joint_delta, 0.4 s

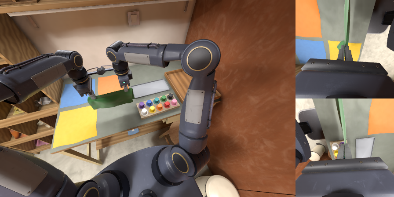R joints -11 35 25 82 -31 79 -44, 477 -51 212, 0 0 -100, 100 -6 0, 2. L joints -11 28 12 85 -25 76 -64, 484 128 212, 0 0 -100, -100 6 0, 2. Torso joints 469. Base. Camera 43 -25 674, 57 -21 -80, -34 -94 0

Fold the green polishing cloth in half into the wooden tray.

R500500500500500501500499 L500500500500499500500499
